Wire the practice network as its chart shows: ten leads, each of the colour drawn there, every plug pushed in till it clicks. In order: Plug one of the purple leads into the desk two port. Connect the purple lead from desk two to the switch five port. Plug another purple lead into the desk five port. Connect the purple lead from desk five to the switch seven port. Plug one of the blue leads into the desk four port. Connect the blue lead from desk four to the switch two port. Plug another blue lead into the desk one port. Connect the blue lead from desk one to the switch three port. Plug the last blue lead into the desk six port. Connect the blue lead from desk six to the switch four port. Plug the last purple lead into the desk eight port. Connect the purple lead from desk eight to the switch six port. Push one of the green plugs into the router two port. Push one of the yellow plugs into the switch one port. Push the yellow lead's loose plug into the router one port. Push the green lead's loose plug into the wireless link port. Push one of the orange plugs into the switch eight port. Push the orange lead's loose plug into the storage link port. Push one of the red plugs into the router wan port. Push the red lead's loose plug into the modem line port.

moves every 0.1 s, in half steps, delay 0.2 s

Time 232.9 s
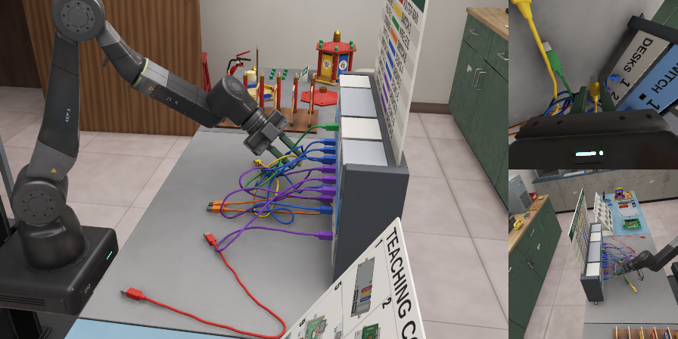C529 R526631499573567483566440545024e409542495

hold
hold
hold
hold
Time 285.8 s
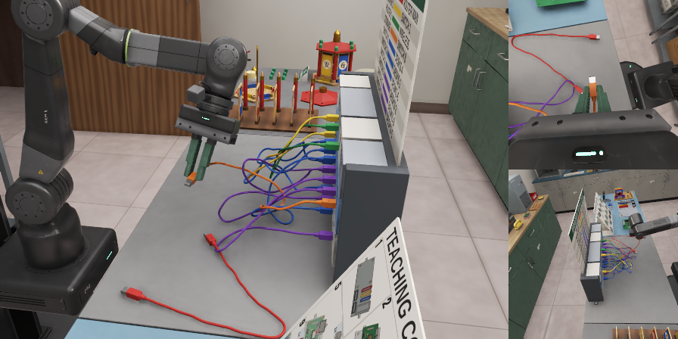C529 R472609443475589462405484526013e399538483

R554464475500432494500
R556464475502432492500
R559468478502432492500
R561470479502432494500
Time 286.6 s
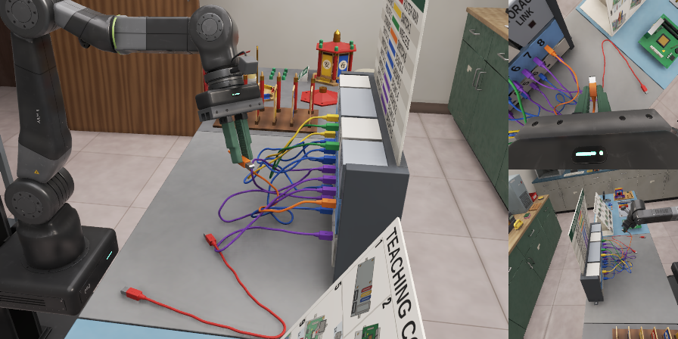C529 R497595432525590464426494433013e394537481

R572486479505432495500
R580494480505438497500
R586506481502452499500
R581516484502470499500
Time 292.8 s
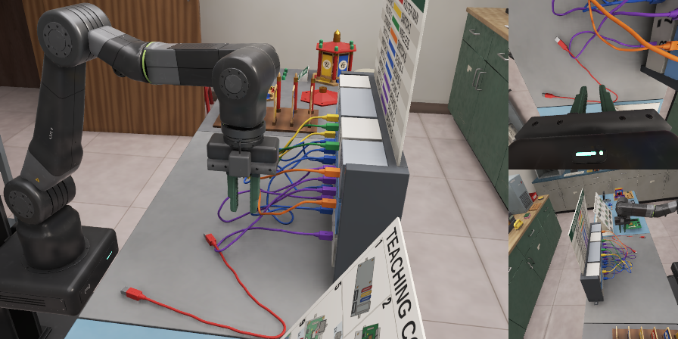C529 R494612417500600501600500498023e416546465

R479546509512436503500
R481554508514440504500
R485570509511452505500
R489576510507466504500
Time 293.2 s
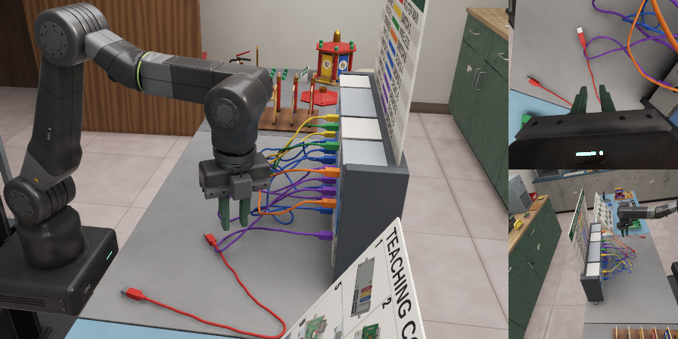C529 R491621418497600508592500539023e416546464

R494562509503482503500
R495540505
R497518503
hold
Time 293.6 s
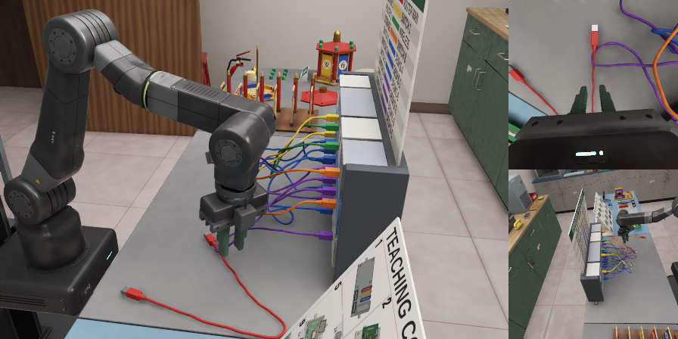C529 R489636420492599511582500558023e421549462

hold
R497510503
R495524505
R494536507500498500500
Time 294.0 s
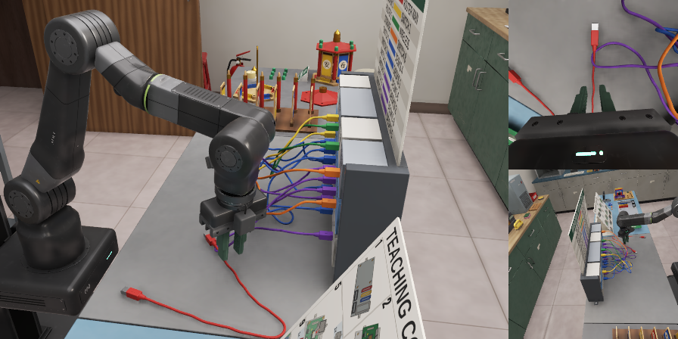C529 R489637420492599511582500557023e421549462

R495536505
R497528503
R497518503
hold
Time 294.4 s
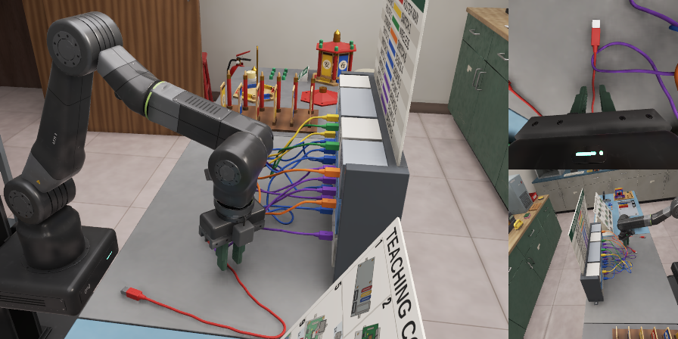C529 R488645421492599511581500558023e422550462

hold
R498500499500500500484
hold
hold
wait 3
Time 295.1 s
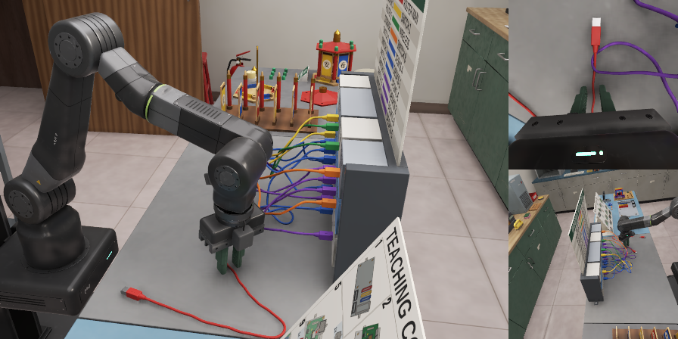C529 R488646421492599512581500558023e423550462

R498500501500500500497
hold
R498498499
R502488494
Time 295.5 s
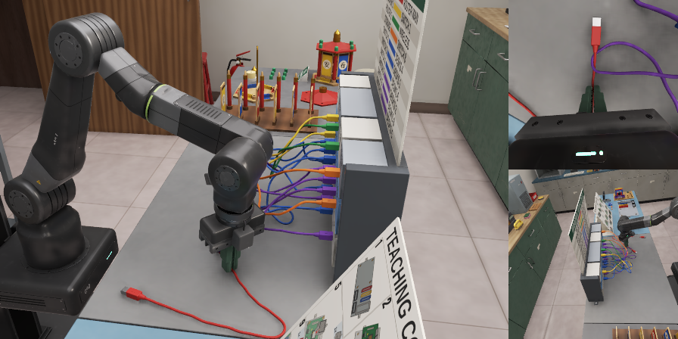C529 R488646421492599511581500558003e423550462

R506476483498502499500
R513468466495506497509
R517466451495508495500
R520468441493508494500
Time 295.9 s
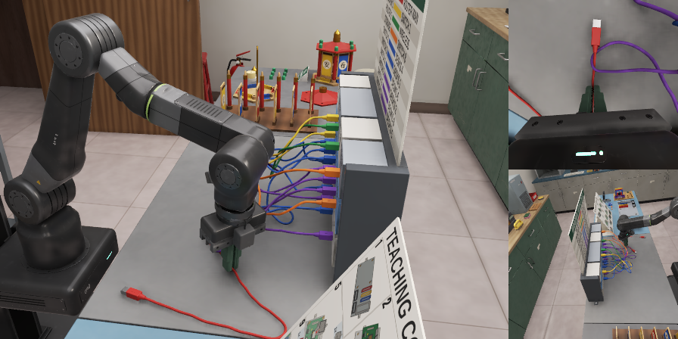C529 R489644419492599511582500558003e423551461

R517470436493508496500
R513472435493508496500
R507474434493508496500
R497482433493506496500
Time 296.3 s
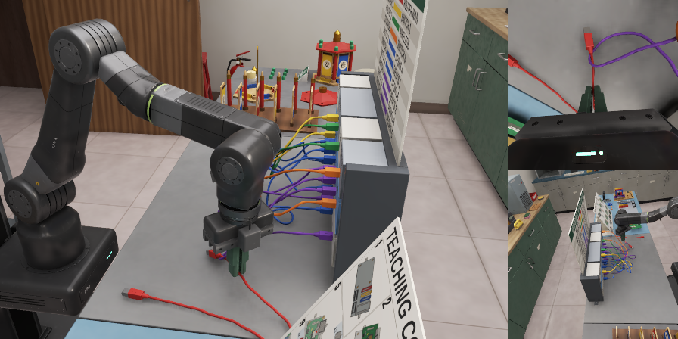C529 R493637407496600507585500553004e425553457

R483492438497504497500
R467510458498502499500
R457528483
R458538512
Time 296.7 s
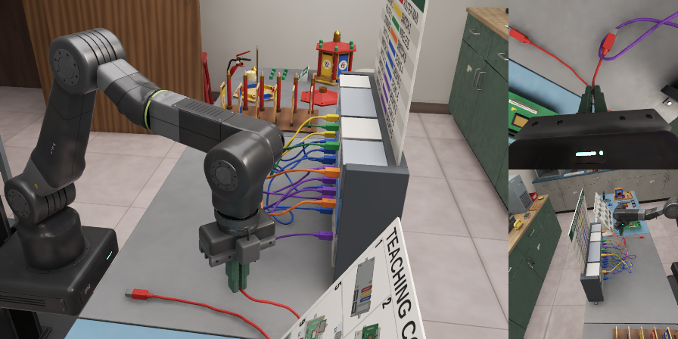C529 R492634391499600504587500548004e425555450

R464542528
R476536527
R487528517
hold
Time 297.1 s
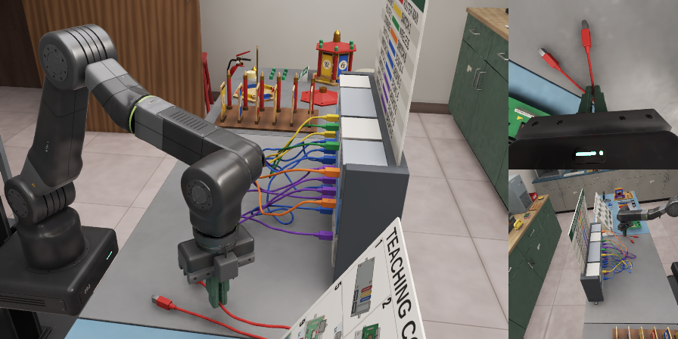C529 R485642393498600503587500549004e422553451

R499502504
hold
hold
R498498501
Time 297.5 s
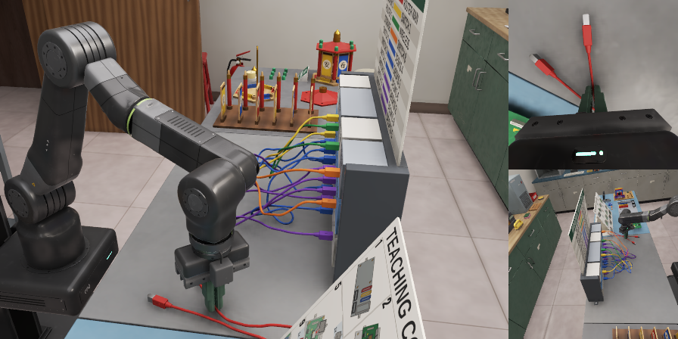C529 R483645395498600503587500549004e422552452

hold
R498498501500500500518
hold
hold
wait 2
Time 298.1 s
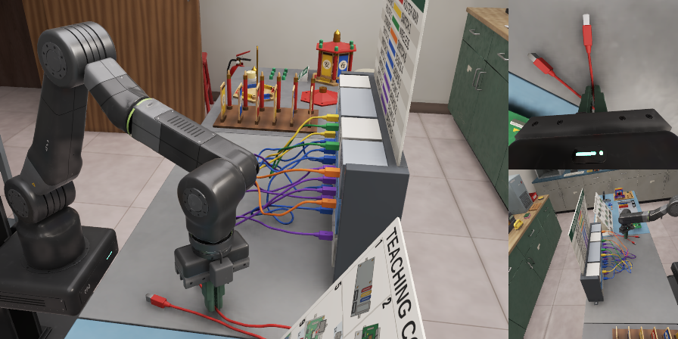C529 R483645395498600503587500549005e422552452

hold
R497490505
R495474511502500501500
R488464524516502508500
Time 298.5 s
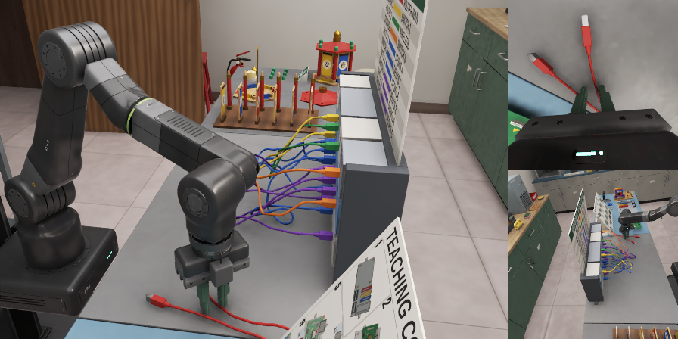C529 R483645395498600503587500549022e421552452

R477464541536502520500
R469474554551504528503
R466480559558504530500
R467488555551502526500
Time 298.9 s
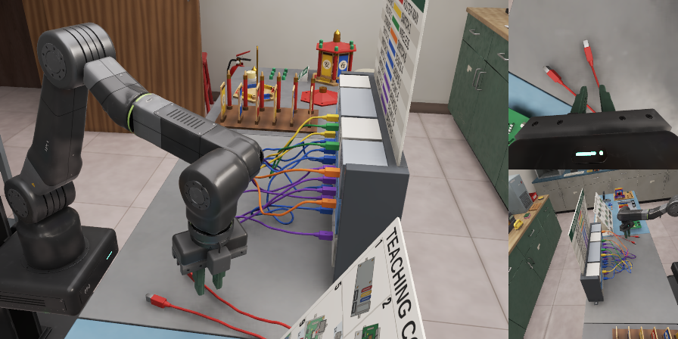C529 R480639401489597520588500548022e422553451

R471492546533502517500
R481494534516500508500
R489496518507500504500
hold
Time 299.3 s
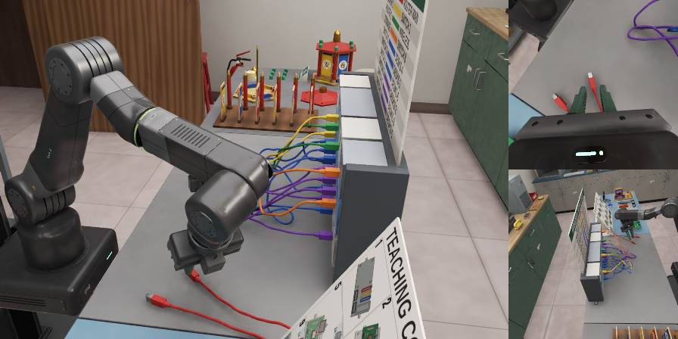C529 R474636411475584548589500546025e426557446

hold
hold
R497510505500492500500
R492522508500486500500
R492530508498482499500
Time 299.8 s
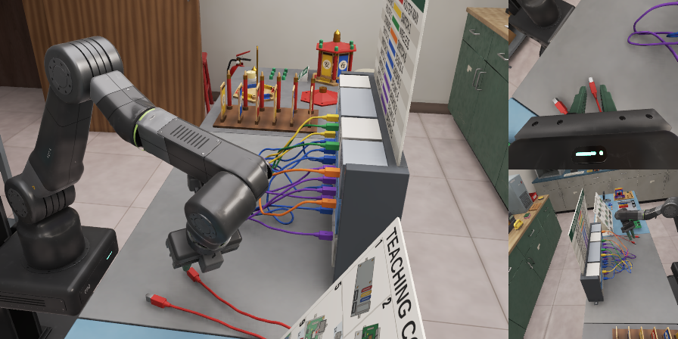C529 R473636412474583550589500546025e426557446

R492532506499482498500
R497526505
R497516503500496500475
R498506501
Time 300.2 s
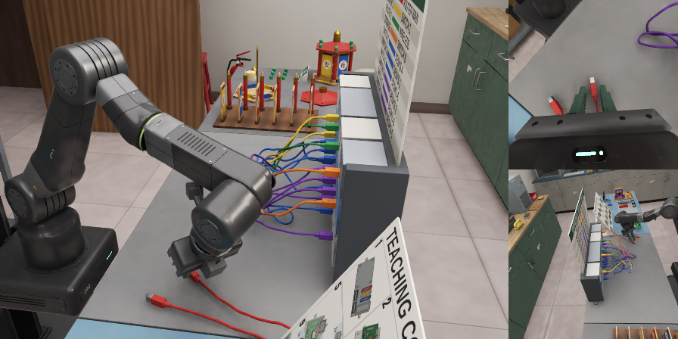C529 R472642414469583546583500556025e428558447

hold
hold
R499496502
R499482504498500499500
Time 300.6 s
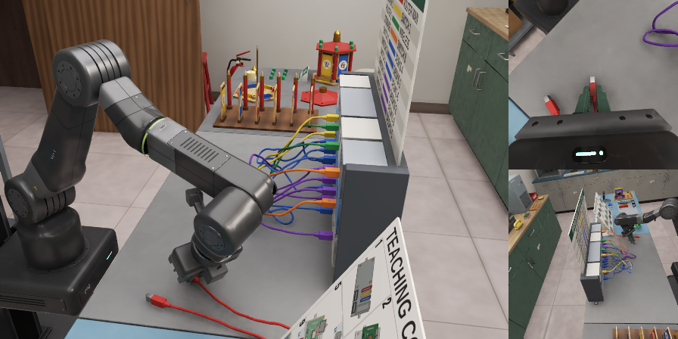C529 R472645414468583546582500557011e429559446

R501462504497502497500
R503434511486506490500
R508414517475516483500
R511408528466530481500
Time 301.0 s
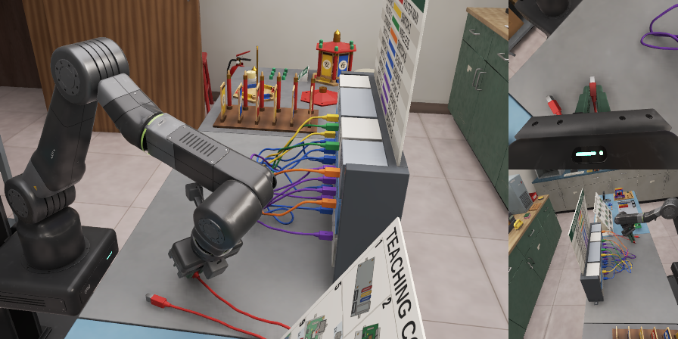C529 R472640414470585544583500556011e425555450

R512416532461544482500
R515424537464554486500
R517428539471560490500
R517430544484564498500
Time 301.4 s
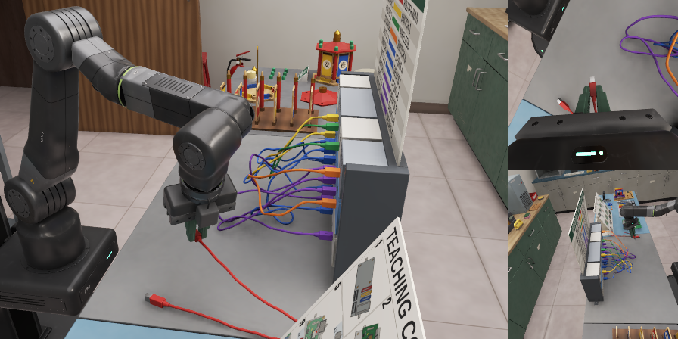C529 R474623419488595528592500539011e412545460

R518430548494566498500
R523434554499568498500
R524440558500568494500
R525448562494566484500
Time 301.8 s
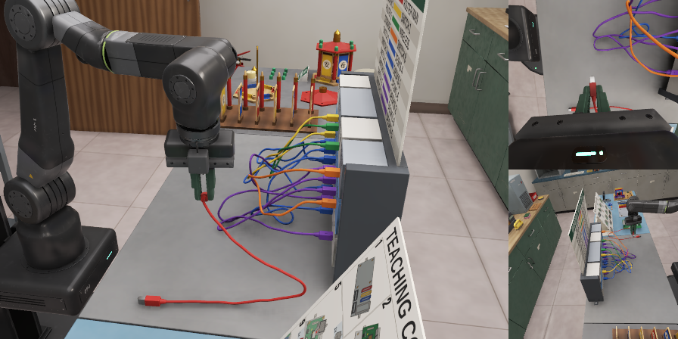C529 R479607429503599516599499487011e399539472

R523454562488562476500
R523462562483558471500
R524470560478556467500
R524476560471554470500
